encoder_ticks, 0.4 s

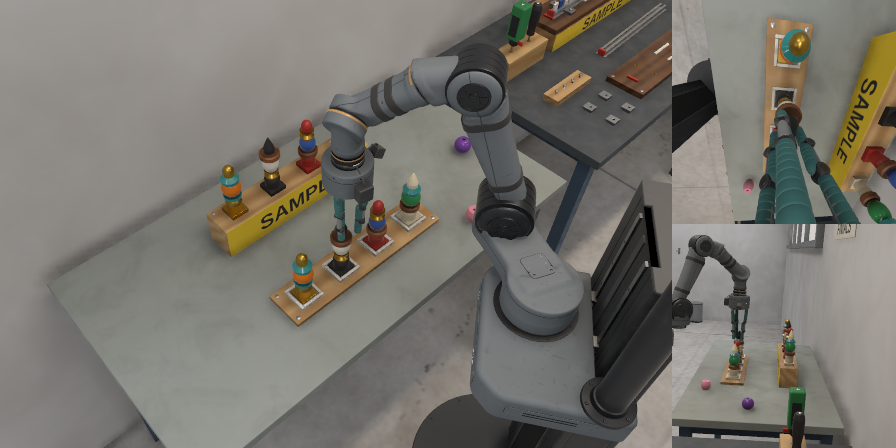R joints 58 -58 13 115 -16 61 -120, 445 -138 1005, 0 0 -100, 98 22 0, 31. Torso joints 768. Base. Camera 276 707 2027, 14 -63 -76, -98 -22 0
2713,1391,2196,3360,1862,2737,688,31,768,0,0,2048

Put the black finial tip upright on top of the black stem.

2751,1345,2227,3350,1869,2714,705,26,767,0,0,2048
